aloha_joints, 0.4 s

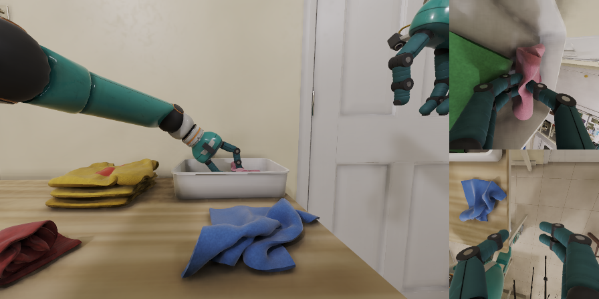R joints 110 91 -59 100 114 -98 120, 491 -303 997, 1 20 -98, 18 -96 -19, 50, tips 0 -34 146, 12 33 147, -12 33 147. L joints 109 33 -81 40 136 -47 113, 741 -33 833, 26 -73 -63, 12 -62 77, 3, tips 0 11 144, 12 -10 145, -12 -10 146. Torso joints 365. Base. Head 0 6. Camera 185 0 951, 99 0 -10, 0 -100 0
[1.902, 0.579, -1.413, 0.699, 2.381, -0.813, 1.981, 0.03, 0.000, 0.011, 0.144, 0.012, -0.010, 0.145, -0.012, -0.010, 0.146, 1.928, 1.581, -1.031, 1.745, 1.990, -1.703, 2.101, 0.40, 0.000, -0.034, 0.146, 0.012, 0.033, 0.147, -0.012, 0.033, 0.147, 0.365, 0.000, 0.000, 0.000, 0.002, 0.101]

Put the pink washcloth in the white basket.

[1.918, 0.601, -1.474, 0.717, 2.455, -0.799, 1.951, 0.00, 0.000, -0.002, 0.137, 0.012, 0.000, 0.141, -0.012, 0.000, 0.141, 1.931, 1.581, -1.030, 1.744, 1.991, -1.705, 2.102, 0.40, 0.000, -0.034, 0.146, 0.012, 0.033, 0.147, -0.012, 0.033, 0.147, 0.364, 0.000, 0.000, 0.000, 0.001, 0.101]
